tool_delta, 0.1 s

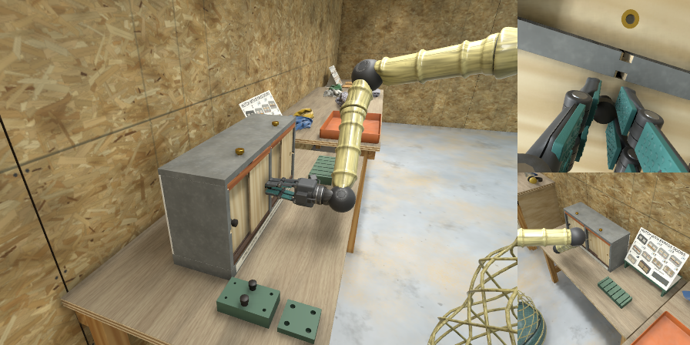R 41 463 891, -93 -1 37, -1 100 1, 18. Base. Camera 632, -1 42 91, 100 1 0

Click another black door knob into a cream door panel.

R501500505500500500482 B500500500
